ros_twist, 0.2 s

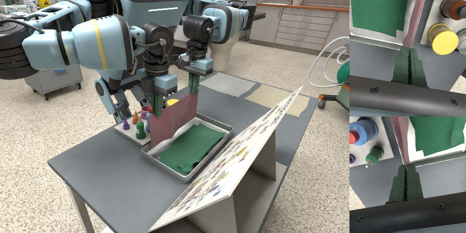R 384 -288 151, 0 -2 -100, 100 0 0, 2. L 386 -98 153, -1 1 -100, -100 1 1, 2. Base. Camera 745 -672 472, -51 67 -54, 78 62 3

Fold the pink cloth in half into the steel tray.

right_twist: {linear: {x: 0.034, y: -0.004, z: -0.048}, angular: {x: 0.00, y: 0.00, z: 0.00}}
right_gripper: {position: 0.000}
left_twist: {linear: {x: 0.034, y: -0.004, z: -0.046}, angular: {x: 0.00, y: 0.00, z: 0.00}}
left_gripper: {position: 0.001}
cmd_vel: {linear: {x: 0.000, y: 0.000}, angular: {z: 0.00}}
